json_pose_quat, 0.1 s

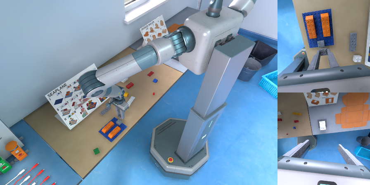R 413 -438 550, 0 0 -100, 0 -100 0, 128. L 240 481 56, 0 -1 -100, 97 25 0, 31. Base. Camera -468 846 1168, 54 -40 -74, -59 -80 0
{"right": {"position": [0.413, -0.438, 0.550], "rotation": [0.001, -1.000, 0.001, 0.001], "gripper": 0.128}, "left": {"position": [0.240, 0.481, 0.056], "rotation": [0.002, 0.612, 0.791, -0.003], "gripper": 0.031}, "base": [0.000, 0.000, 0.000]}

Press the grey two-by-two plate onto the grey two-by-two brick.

{"right": {"position": [0.414, -0.438, 0.550], "rotation": [0.001, -1.000, 0.001, 0.000]}, "left": {"position": [0.224, 0.511, 0.049], "rotation": [0.002, 0.613, 0.790, -0.003], "gripper": 0.000}}
